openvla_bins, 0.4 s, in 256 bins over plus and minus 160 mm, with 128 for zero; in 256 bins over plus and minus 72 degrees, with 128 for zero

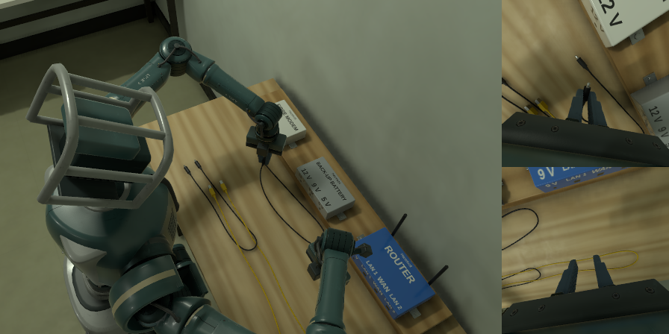R 174 278 1117, -3 56 83, 46 75 -48, 30. L 42 -24 1407, -3 56 83, 95 28 -15, 11. Base. Camera 2033, 3 -56 -83

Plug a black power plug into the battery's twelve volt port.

128 128 128 128 128 128 69 160 145 114 126 164 181 0 128 128 128
